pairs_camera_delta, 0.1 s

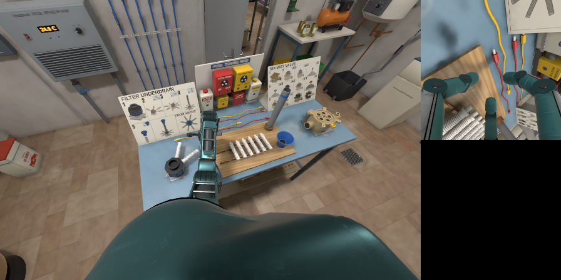R 4 -31 869, 19 -2 98, 46 -88 -11, 44, tips 0 -30 153, 26 15 153, -26 15 152. Base. Head -26 55. Camera 1639, 0 -57 -82

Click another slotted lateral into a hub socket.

position x=+12 y=+2 z=+1 rotation rx=+1.0 ry=+1.3 rz=-9.5 index index_x=+0 index_y=+0 index_z=+0 middle middle_x=+0 middle_y=+0 middle_z=+0 | base forward=+0 left=+0 turn_left=+0.0
